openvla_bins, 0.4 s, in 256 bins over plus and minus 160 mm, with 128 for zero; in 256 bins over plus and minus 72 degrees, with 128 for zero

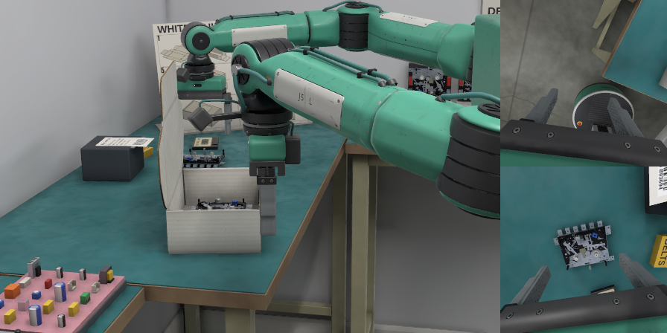R -110 -88 1932, 3 96 29, -98 -2 20, 109. L 24 68 1156, 2 96 27, 1 -27 96, 80. Base. Camera 524, -2 -96 -27

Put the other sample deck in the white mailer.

127 166 139 128 125 127 254 128 128 128 128 128 128 185 128 128 128
